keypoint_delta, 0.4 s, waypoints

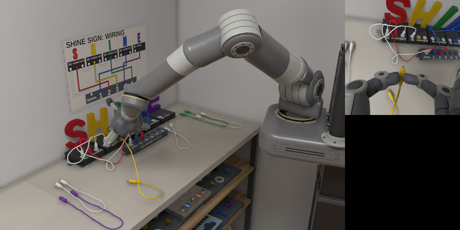R -202 636 1264, -30 79 54, 67 -22 71, 5, tips 0 -16 158, 30 122 160, 0 12 160, -30 119 162. Base. Camera 804, 0 40 92, 100 1 0

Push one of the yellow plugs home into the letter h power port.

R450453567573528481578533456t500524482i500504496m500466471r500506495 B500500500
